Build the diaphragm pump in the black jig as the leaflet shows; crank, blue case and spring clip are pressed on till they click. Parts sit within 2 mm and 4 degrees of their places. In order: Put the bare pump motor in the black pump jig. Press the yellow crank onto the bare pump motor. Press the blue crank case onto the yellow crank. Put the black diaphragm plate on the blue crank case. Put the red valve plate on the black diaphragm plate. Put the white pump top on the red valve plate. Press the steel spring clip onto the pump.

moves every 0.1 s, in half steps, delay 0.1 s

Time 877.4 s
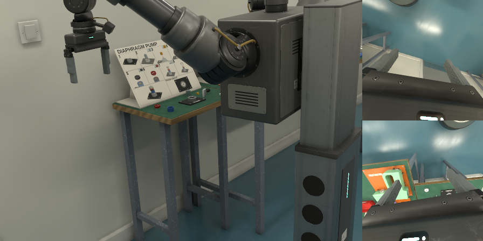C519 R579585700500600500438500422110e633495674 L431565541500600500438500421110e451488483

hold
B501500504
B504500513
B508500528
R496500501 L497502497 B512500542
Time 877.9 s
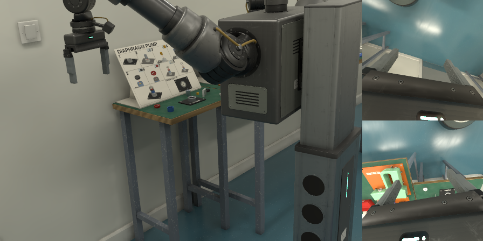C519 R575585700500600500440500420110e630495675 L430565539500600500440500420110e452488481

R494500500 B515501554
B517501563
R497498497 B520501572
L501500498 B522502576
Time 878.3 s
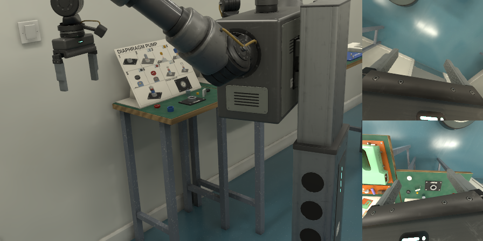C519 R544585702500600500453500412110e606495685 L427565519500600500454500411110e457488467

L501500498 B523502579
B522502579
B521502575
B520501569
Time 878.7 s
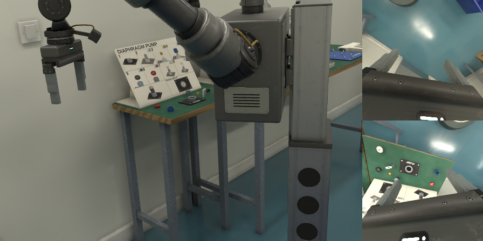C519 R500585695500600500474500403110e565494693 L428566491500600500475500403110e469488447

B518501562
B515501552
B511501542
R504500501 L501498502 B508501528
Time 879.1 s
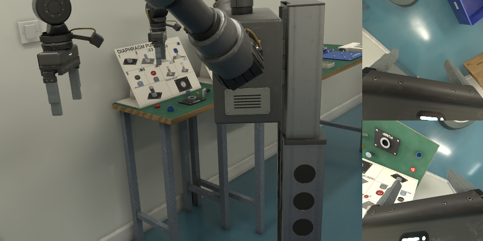C519 R470585684500600500491500400110e531494693 L433565471500600500491500400110e481488434

L501498502 B504500513
R505500504 L501498504
hold
hold
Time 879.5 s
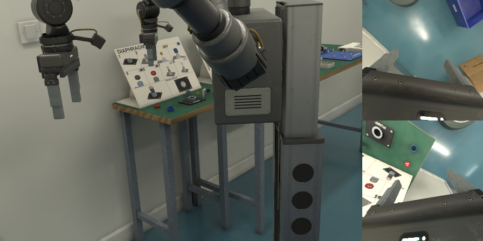C519 R464585682500600500495500400110e522494692 L434565467500600500495500400110e485488431

hold
hold
R507508512500502500460
R516518531500504500460
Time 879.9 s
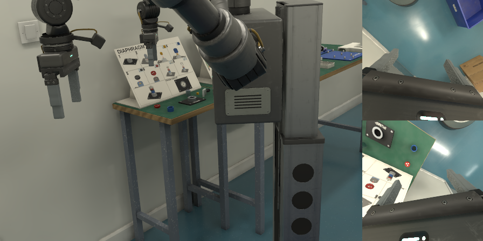C519 R464585682500600500495500400110e523495692 L434565467500600500495500400110e485488431

R530532556500506500460
R538540573500506500460
R545548583500506500460
R548552588500506500461
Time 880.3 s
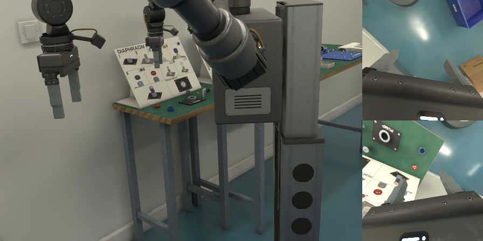C519 R470591693500600500491500400071e527500696 L434565467500600500495500400110e485488431

R549554592502508501500
R547552592502508501500
R547552592502508499500
R548552590501506498500
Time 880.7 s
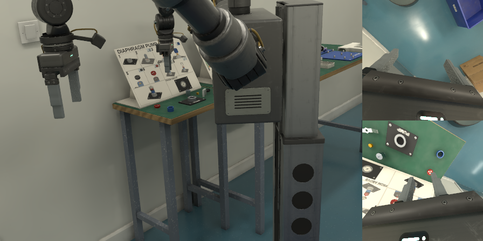C519 R479601710499600499486499401039e536510702 L434565467500600500495500400110e485488431

R550554591502506499500e520528512
R549554592502508501500e516528511
R549554592502508501500e510526509
R546552589502508501500
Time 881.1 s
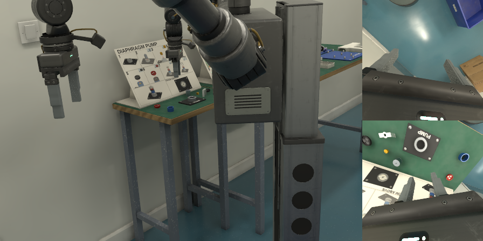C519 R488612727500600499481499402039e540517705 L434565467500600500495500400110e485488431

R542548580502506501500
R535542568502506501500
R525532551502506501500
R516522531502506499500
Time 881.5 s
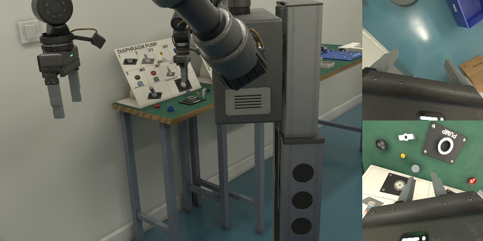C519 R496621742500600499477499403039e540523707 L434565467500600500495500400110e485488431

R508512515
R503504505
R499498502500500500500
R500498500
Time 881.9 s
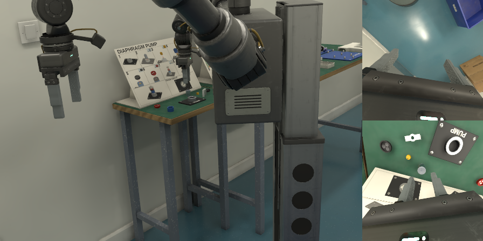C519 R497623745500600500475500403039e540526708 L434565467500600500495500400110e485488431

hold
R502508501
R504520501
R504534501
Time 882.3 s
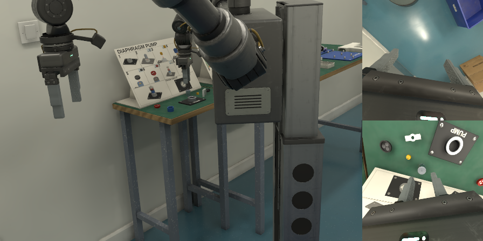C519 R497624745500600500475500403039e539526708 L434565467500600500495500400110e485488431

R506542500
R504544499
R502542501
R500534500
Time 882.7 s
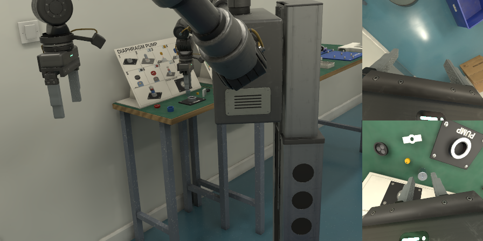C519 R498632745500600500475500403039e539530709 L434565467500600500495500400110e485488431

R500524500
R500512500
R500506500
hold
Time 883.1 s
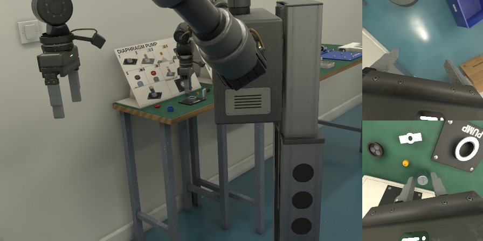C519 R498636745500600500475500403039e539534710 L434565467500600500495500400110e485488431

hold
R500500500500500500460
hold
hold
hold
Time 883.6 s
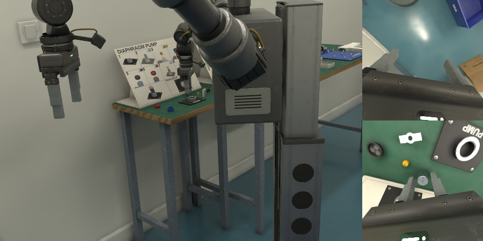C519 R498636745500600500475500403031e539535710 L434565467500600500495500400110e485488431

hold
R501498498
R501492496
R503480490
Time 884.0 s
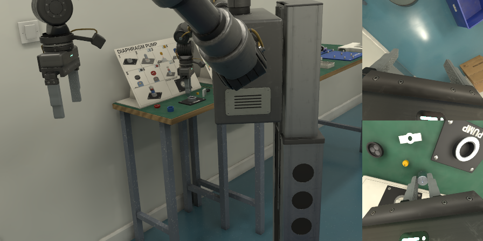C519 R498636745500600500475500403023e539535710 L434565467500600500495500400110e485488431

R503470474
R508462450
R513464431
R516470419
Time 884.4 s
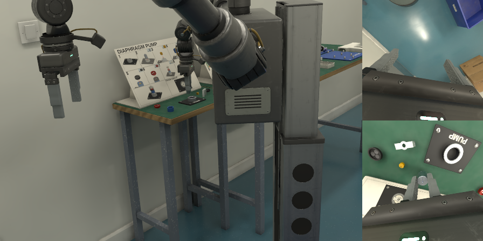C519 R499631739500600500475500403023e541528709 L434565467500600500495500400110e485488431

R514480419
R513486425
R510494443
R507500458
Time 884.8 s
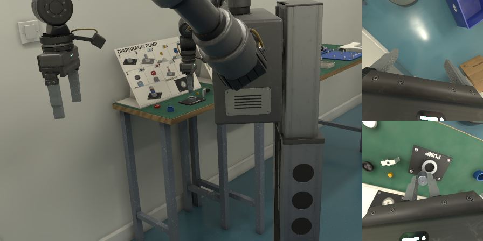C519 R502627724500600500475500403023e547520706 L434565467500600500495500400110e485488431

R504504476
hold
hold
hold
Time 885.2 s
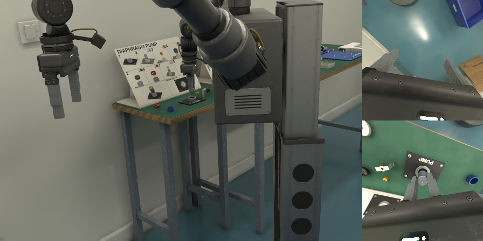C519 R503627720500600500475500403023e549518705 L434565467500600500495500400110e485488431

R498508499
R498514499
R500518500
R500516500
R500516500
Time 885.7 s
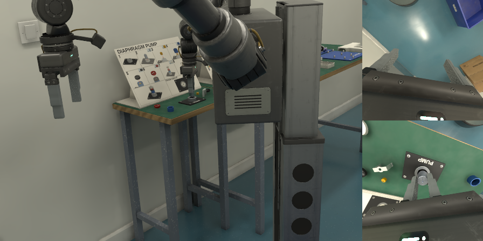C519 R502630720500600500475500403023e548520706 L434565467500600500495500400110e485488431

R500518500
R502518501
R500516500
R500512500
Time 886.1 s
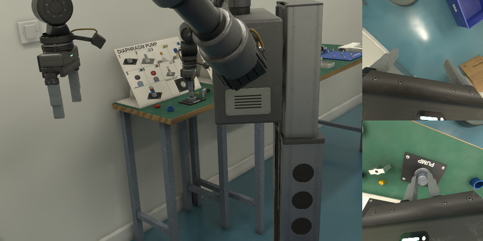C519 R503633720500600500475500403023e547522707 L434565467500600500495500400110e485488431

R500508500500500500517
hold
hold
hold
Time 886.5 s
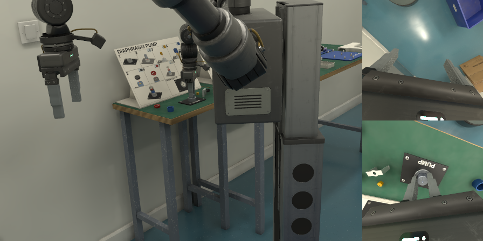C519 R503635720500600500475500403027e547524707 L434565467500600500495500400110e485488431

hold
hold
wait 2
R500484500
R501466504
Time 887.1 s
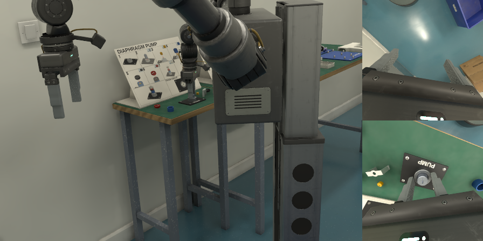C519 R503635720500600500475500403040e547524707 L434565467500600500495500400110e485488431

R504440516
R510430532500500500490
R515442558
R519470580
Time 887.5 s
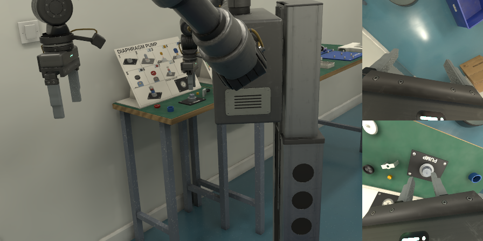C519 R504624724500600500475500403040e549517705 L434565467500600500495500400110e485488431

R523502596
R523526598
R522538585
R519540567
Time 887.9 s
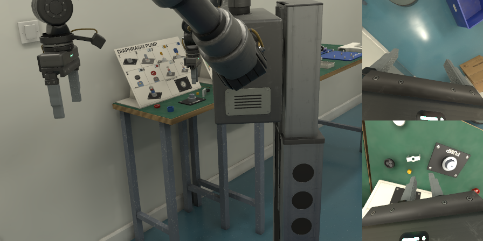C519 R508625741500600499475499403030e547519705 L434565467500600500495500400110e485488431

R512532545
R507524527
hold
R501506504
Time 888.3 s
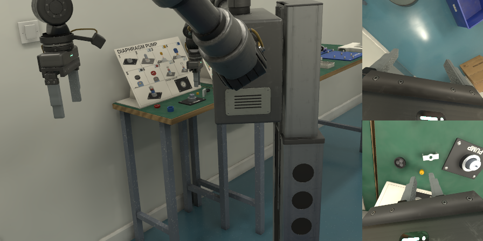C519 R510630750500600499475499403030e544526708 L434565467500600500495500400110e485488431

hold
R500500500
hold
R500508500
R500528500
R500542500
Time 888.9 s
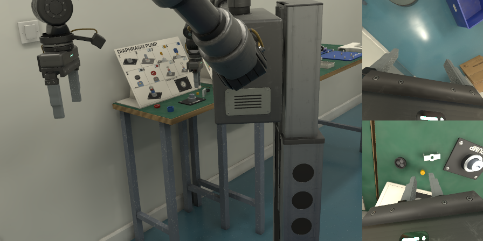C519 R510631750500600500475500403030e543527708 L434565467500600500495500400110e485488431

R500544500
R500534500
R500524500
R501514498
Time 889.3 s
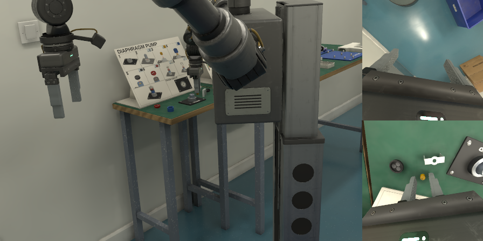C519 R510639750500600500475500403030e542533709 L434565467500600500495500400110e485488431

hold
hold
hold
R500498500500500500470
hold
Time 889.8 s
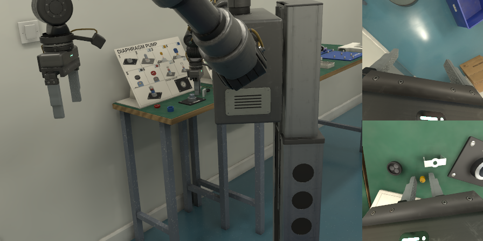C519 R510641750500600500475500403030e542534710 L434565467500600500495500400110e485488431

hold
R500500500
hold
hold
R499492496
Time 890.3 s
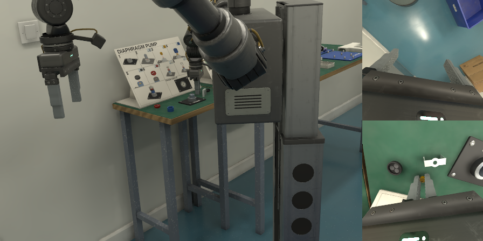C519 R510641750500600500475500403012e542534710 L434565467500600500495500400110e485488431

R497478487
R492462469
R487450442
R481448418e522434481
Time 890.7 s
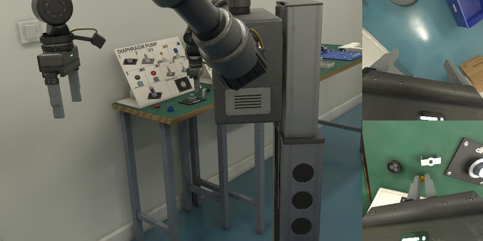C519 R509637748500600500475500403012e543530709 L434565467500600500495500400110e485488431

R477450404e520438481
R477460402
R478468413
R482480431
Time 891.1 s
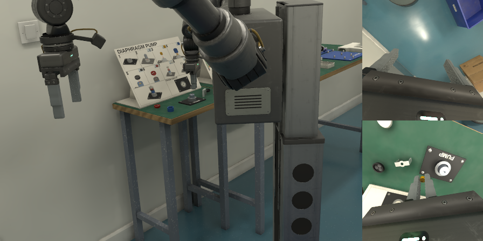C519 R505628731500600501475501403012e547519705 L434565467500600500495500400110e485488431

R487492451
R493498471
R497500487
hold
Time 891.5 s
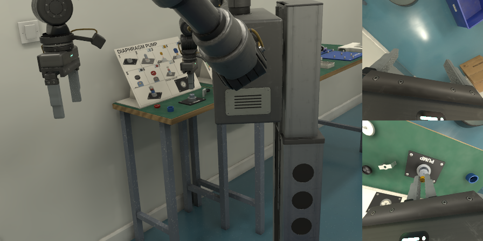C519 R503625720500600500475500403012e548516704 L434565467500600500495500400110e485488431

hold
hold
R500510500
R500520500
R500524500
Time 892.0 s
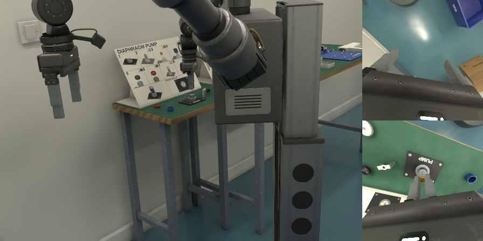C519 R503626720500600500475500403012e548517705 L434565467500600500495500400110e485488431

R500518500
R500514500
R500512500
R500516500
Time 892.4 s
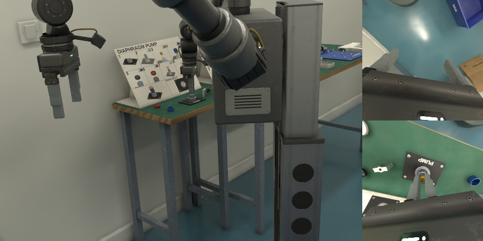C519 R503630720500600500475500403012e548519706 L434565467500600500495500400110e485488431

R500518500
R502520501
R502526501
R500526500500500500500
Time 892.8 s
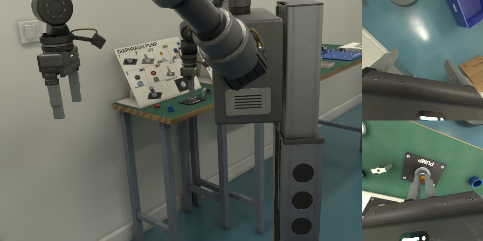C519 R503631720500600500475500403012e547521706 L434565466500600500495500400110e485488431

R500524500
R500516500
R500510500
R500506500
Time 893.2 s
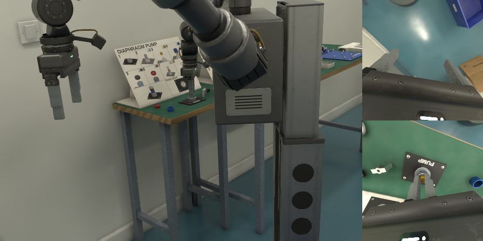C519 R503631720500600501475501403012e547521706 L434566466500600500495500400110e485488431

R500504500498500499518
R500502500
hold
hold
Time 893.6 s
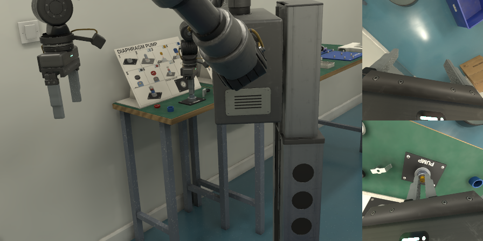C519 R503631720500600500475500403019e547521706 L434565467500600500495500400110e485488431

hold
hold
R497486495500498500515
R491472487500494500500
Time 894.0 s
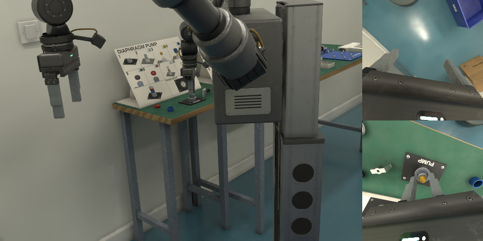C519 R503632720500600500475500403037e547521706 L434565467500600500495500400110e485488431

R472464465500490500500
R456470442500488500500
R442484424500488500500
R438498418500488500500
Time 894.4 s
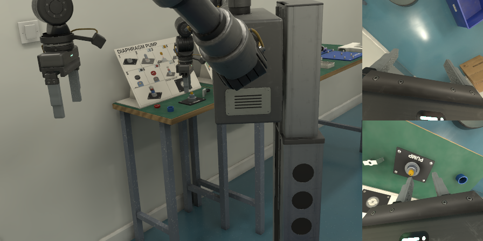C519 R497626712500600500482500402045e547519706 L434565467500600500495500400110e485488431

R434510415500488500500
R437516420500488500500e449574519
R448516434500490500500e452570516
R462514450498492499500e462560510
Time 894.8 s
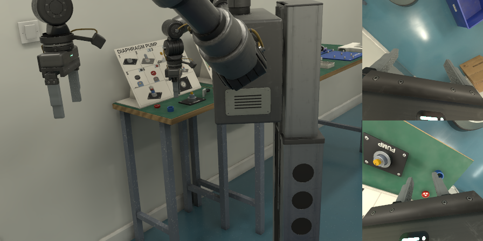C519 R484627697500600500489500401045e539529709 L434565467500600500495500400110e485488431

R471512463498494499500e467536505
R477514471500494500500e461504498
R480512476500492500500e458478493
R486508482
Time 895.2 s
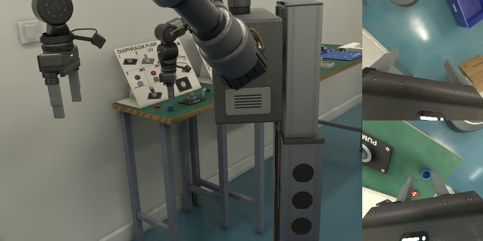C519 R479630690500600500494500400045e531537710 L434565467500600500495500400110e485488431

hold
R499500498
hold
hold
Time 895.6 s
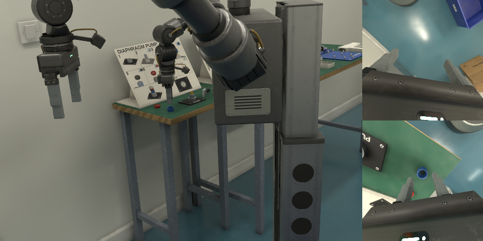C519 R478631688500600500496500400045e528534709 L434565467500600500495500400110e485488431

R500516500
R500532500
R502542501
R499538502
